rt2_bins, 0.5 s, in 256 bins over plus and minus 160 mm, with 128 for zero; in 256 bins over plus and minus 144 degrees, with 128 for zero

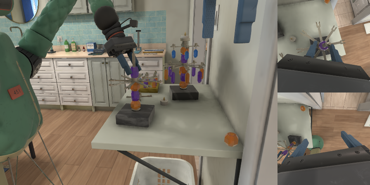R 731 -448 325, 0 0 -100, 0 -100 0, 110. L 593 -95 193, 40 -37 -84, -68 -74 0, 43. Base. Camera 552 -799 345, 8 94 -32, 99 -9 -4

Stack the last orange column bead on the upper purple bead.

0 128 128 128 128 128 128 0 157 105 179 128 128 130 153 128 128 128
